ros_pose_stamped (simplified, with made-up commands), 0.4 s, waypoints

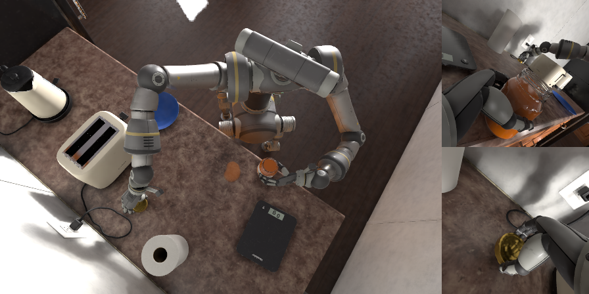R 663 -593 37, 0 0 -100, 69 -73 0, 55, tips 13 7 105, 17 74 105, 3 74 105, -11 68 102, -23 69 92. L 565 -75 54, -74 -66 -17, -67 75 0, 67, tips 13 -1 104, 18 -80 105, 3 -80 105, -10 -80 102, -23 -77 91. Camera 796 -287 1011, -33 3 -94, 8 100 0
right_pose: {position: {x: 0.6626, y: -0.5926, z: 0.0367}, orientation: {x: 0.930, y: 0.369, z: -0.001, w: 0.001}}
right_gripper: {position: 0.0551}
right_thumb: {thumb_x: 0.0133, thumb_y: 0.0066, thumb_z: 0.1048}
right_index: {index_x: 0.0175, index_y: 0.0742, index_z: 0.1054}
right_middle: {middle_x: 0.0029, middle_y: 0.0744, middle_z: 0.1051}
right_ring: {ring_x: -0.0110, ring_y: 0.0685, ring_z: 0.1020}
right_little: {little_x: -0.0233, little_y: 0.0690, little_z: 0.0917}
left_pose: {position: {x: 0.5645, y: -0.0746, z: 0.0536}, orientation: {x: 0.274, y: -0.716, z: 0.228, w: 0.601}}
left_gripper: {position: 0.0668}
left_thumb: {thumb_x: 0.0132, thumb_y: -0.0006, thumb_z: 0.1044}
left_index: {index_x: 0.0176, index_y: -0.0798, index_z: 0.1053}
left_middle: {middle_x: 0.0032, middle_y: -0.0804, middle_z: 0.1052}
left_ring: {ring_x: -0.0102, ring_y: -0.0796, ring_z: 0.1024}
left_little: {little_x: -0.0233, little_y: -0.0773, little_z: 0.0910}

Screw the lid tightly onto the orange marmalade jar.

right_pose: {position: {x: 0.6612, y: -0.5833, z: 0.0416}, orientation: {x: 0.915, y: 0.405, z: 0.001, w: -0.002}}
right_gripper: {position: 0.0406}
right_thumb: {thumb_x: 0.0160, thumb_y: 0.0508, thumb_z: 0.0906}
right_index: {index_x: 0.0167, index_y: 0.0458, index_z: 0.1005}
right_middle: {middle_x: 0.0040, middle_y: 0.0571, middle_z: 0.1020}
right_ring: {ring_x: -0.0105, ring_y: 0.0635, ring_z: 0.1014}
left_pose: {position: {x: 0.5650, y: -0.0746, z: 0.0534}, orientation: {x: 0.274, y: -0.715, z: 0.227, w: 0.602}}
left_gripper: {position: 0.0520}
left_thumb: {thumb_x: 0.0144, thumb_y: -0.0486, thumb_z: 0.0934}
left_index: {index_x: 0.0165, index_y: -0.0510, index_z: 0.1033}
left_middle: {middle_x: 0.0033, middle_y: -0.0647, middle_z: 0.1041}
left_ring: {ring_x: -0.0094, ring_y: -0.0715, ring_z: 0.1030}
left_little: {little_x: -0.0234, little_y: -0.0740, little_z: 0.0926}
